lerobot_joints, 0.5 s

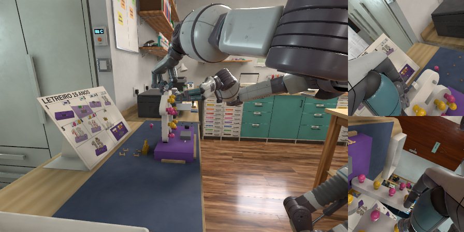R joints 90 44 -58 128 27 -44 -35, 748 3 237, 98 7 -21, -7 100 0, 13, tips 21 35 153, 23 82 155, 9 54 93. L joints 130 31 -85 94 74 -70 42, 823 -23 250, 1 0 -100, -91 42 -1, 0, tips 30 -55 100, 25 -65 155, 8 -55 93. Torso joints 387. Base. Camera 683 716 354, 12 -96 -27, -99 -13 0
{"right_j1.pos": 90.1, "right_j2.pos": 44.0, "right_j3.pos": -57.9, "right_j4.pos": 127.5, "right_j5.pos": 27.1, "right_j6.pos": -44.3, "right_j7.pos": -35.1, "right_grip.pos": 11, "right_thumb_x.pos": 20.9, "right_thumb_y.pos": 34.8, "right_thumb_z.pos": 153.2, "right_index_x.pos": 23.2, "right_index_y.pos": 81.9, "right_index_z.pos": 154.6, "right_middle_x.pos": 8.6, "right_middle_y.pos": 54.1, "right_middle_z.pos": 93.3, "left_j1.pos": 129.9, "left_j2.pos": 30.5, "left_j3.pos": -85.3, "left_j4.pos": 94.2, "left_j5.pos": 73.8, "left_j6.pos": -70.1, "left_j7.pos": 42.4, "left_grip.pos": 0, "left_thumb_x.pos": 29.6, "left_thumb_y.pos": -54.9, "left_thumb_z.pos": 99.9, "left_index_x.pos": 25.3, "left_index_y.pos": -65.0, "left_index_z.pos": 155.2, "left_middle_x.pos": 8.1, "left_middle_y.pos": -54.7, "left_middle_z.pos": 93.2, "t1.pos": 386.9, "forward.pos": 0.0, "left.pos": 0.0, "turn_left.pos": 0.0}

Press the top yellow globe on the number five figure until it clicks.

{"right_j1.pos": 90.7, "right_j2.pos": 43.6, "right_j3.pos": -58.4, "right_j4.pos": 125.3, "right_j5.pos": 28.2, "right_j6.pos": -42.8, "right_j7.pos": -36.2, "right_grip.pos": 12, "right_thumb_x.pos": 21.2, "right_thumb_y.pos": 34.0, "right_thumb_z.pos": 153.4, "right_index_x.pos": 23.0, "right_index_y.pos": 81.6, "right_index_z.pos": 154.5, "right_middle_x.pos": 8.5, "right_middle_y.pos": 54.0, "right_middle_z.pos": 93.3, "left_j1.pos": 129.8, "left_j2.pos": 30.5, "left_j3.pos": -85.3, "left_j4.pos": 94.2, "left_j5.pos": 74.0, "left_j6.pos": -70.0, "left_j7.pos": 42.3, "left_grip.pos": 0, "left_thumb_x.pos": 29.6, "left_thumb_y.pos": -54.5, "left_thumb_z.pos": 99.2, "left_index_x.pos": 26.1, "left_index_y.pos": -59.2, "left_index_z.pos": 153.5, "left_middle_x.pos": 8.1, "left_middle_y.pos": -54.7, "left_middle_z.pos": 93.1, "t1.pos": 386.8, "forward.pos": 0.0, "left.pos": -0.1, "turn_left.pos": 0.0}
